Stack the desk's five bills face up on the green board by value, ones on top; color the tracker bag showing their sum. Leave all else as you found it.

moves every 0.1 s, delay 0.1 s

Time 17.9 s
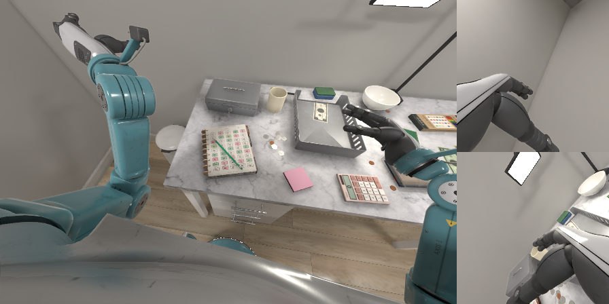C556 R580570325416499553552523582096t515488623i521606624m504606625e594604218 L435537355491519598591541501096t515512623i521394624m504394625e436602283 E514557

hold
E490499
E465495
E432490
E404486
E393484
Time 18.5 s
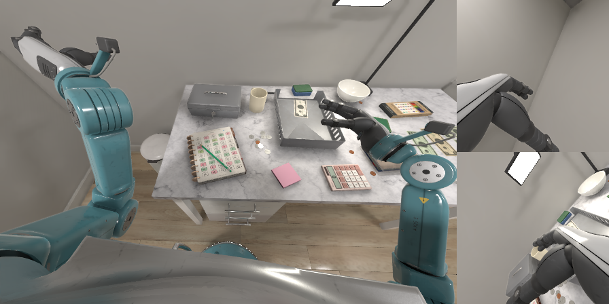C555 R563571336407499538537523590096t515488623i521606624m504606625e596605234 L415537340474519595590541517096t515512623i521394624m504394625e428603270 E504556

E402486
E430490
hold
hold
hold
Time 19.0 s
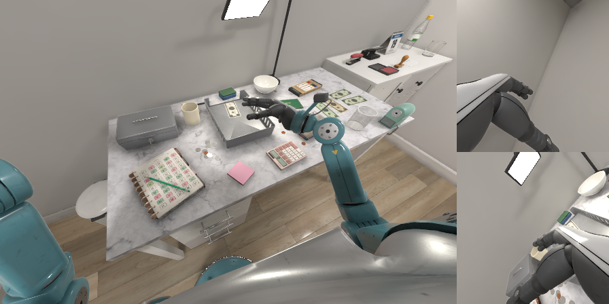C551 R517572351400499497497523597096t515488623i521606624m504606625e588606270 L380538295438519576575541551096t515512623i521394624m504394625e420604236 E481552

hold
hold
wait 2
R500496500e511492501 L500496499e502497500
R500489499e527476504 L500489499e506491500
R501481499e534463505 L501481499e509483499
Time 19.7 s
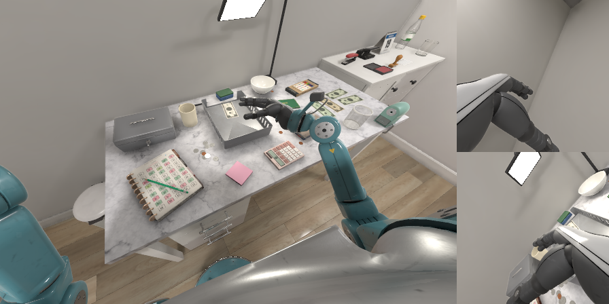C551 R515571351400499496496523597096t515488623i521606624m504606625e589605271 L379538294437519575575541552096t515512623i521394624m504394625e421604235 E480552

R501479499e531458505 L501479499e509479498
R500482500e526461505 L500482500e508481497
R500490501e521470505 L499490501e507488498
R500498502e515482504 L499498502e505497500
R500501501
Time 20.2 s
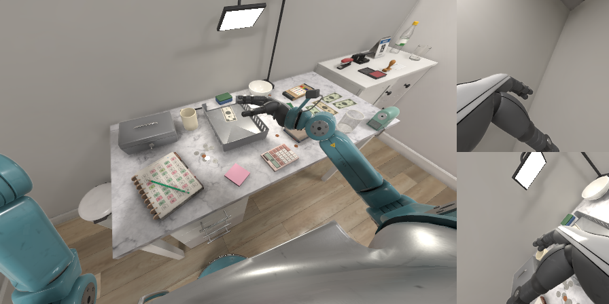C551 R514572354400499496496523597096t515488623i521606624m504606625e603595278 L378539297437519575575541552096t515512623i521394624m504394625e423604239 E480552

hold
hold
hold
B500499500
B502495500
B504489500
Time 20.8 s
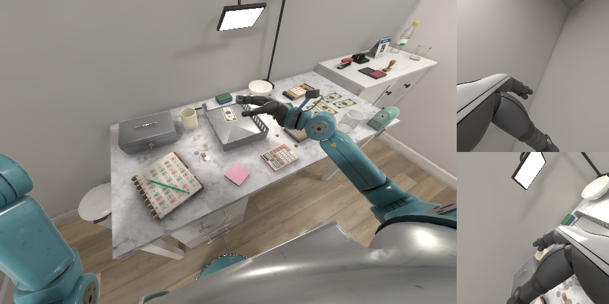C551 R514572354400499496496523597096t515488623i521606624m504606625e605594278 L378538297437519575575541552096t515512623i521394624m504394625e424604239 E480552

B505482501
B507475501
B509469501
B511464502
B513459502
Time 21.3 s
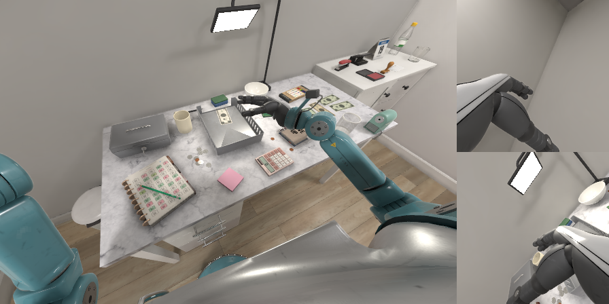C551 R514572354400499496496523597096t515488623i521606624m504606625e607594280 L378538297437519575575541552096t515512623i521394624m504394625e426604240 E480552

B515453502
B516449502
B517445502
B518442502
B519438502
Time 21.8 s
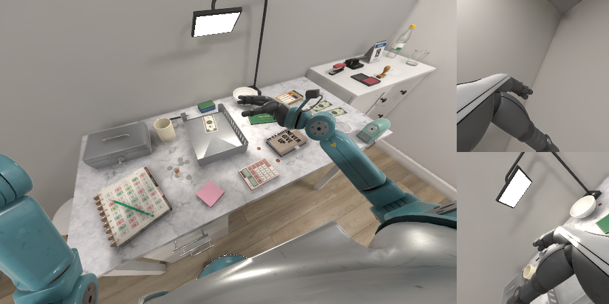C551 R514572354400499496496523597096t515488623i521606624m504606625e605594278 L378538297437519575575541552096t515512623i521394624m504394625e424604239 E480552

B519436503
B520434503
B521432503
B521431503
B521431503
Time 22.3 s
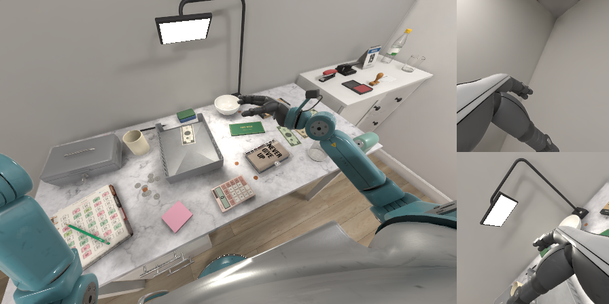C551 R514572354400499496496523597096t515488623i521606624m504606625e608594281 L378538297437519575575541552096t515512623i521394624m504394625e427604241 E480552

B521432502
B521433502
B520435503
B519437503
B519439502
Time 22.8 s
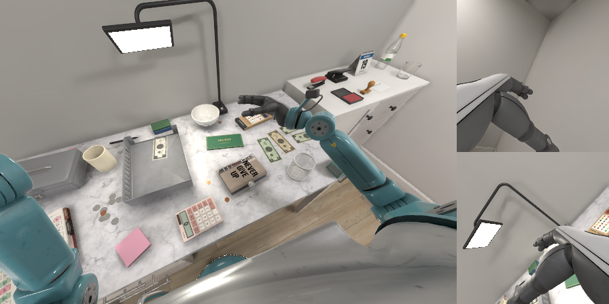C551 R514572354400499496496524597096t515488623i521606624m504606625e607594280 L378538297437519575575541552096t515512623i521394624m504394625e427604240 E480552

B518442502
B517447502
B515451502
B513456502
B512461502
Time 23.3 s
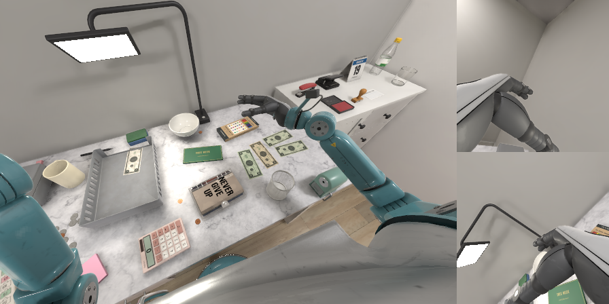C551 R514572354400499496496523597096t515488623i521606624m504606625e605594278 L378538297437519575575541552096t515512623i521394624m504394625e424604238 E480552

B511466501
B509471501
B506478501
B504484501
B503491500
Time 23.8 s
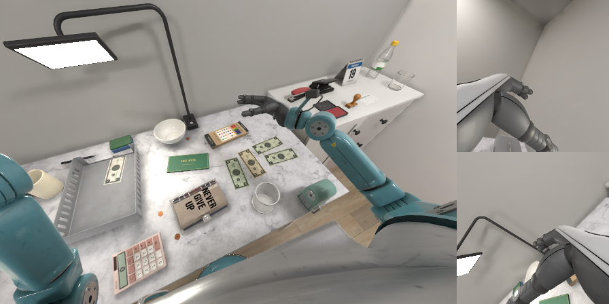C551 R514572354400499496496524597096t515488623i521606624m504606625e604594278 L378538297437519575575541552096t515512623i521394624m504394625e424604238 E480552

hold
hold
hold
hold
hold
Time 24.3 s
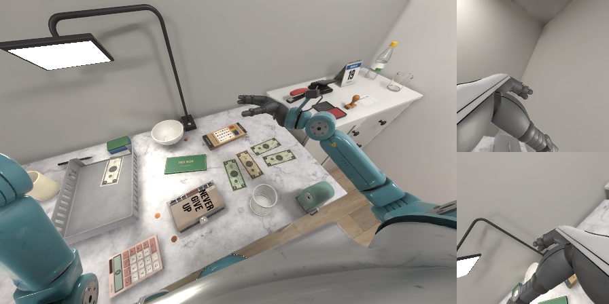C551 R514572354400499496496523597096t515488623i521606624m504606625e605594278 L378538297437519575575541552096t515512623i521394624m504394625e424604239 E480552

hold
hold
hold
R499498500499500502500
R497495498496500506500e500500500
R495490496493499511500e500500501
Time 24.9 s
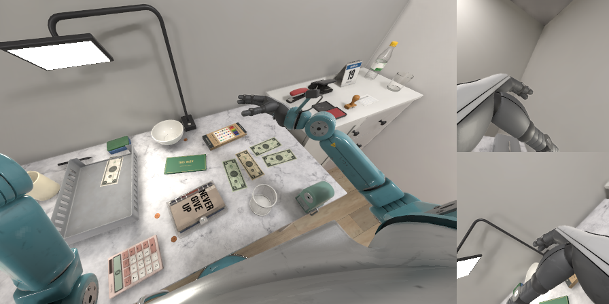C551 R514571354400497496496525597096t515488623i521606624m504606625e604594278 L378538297437519575575541552096t515512623i521394624m504394625e424604239 E480552

R493484495489498517500e499500501
R491479494485497523500e498501501
R492476494481497528500e498501501
R494474494476496533500e498502501
R497473496472494537500e497502501
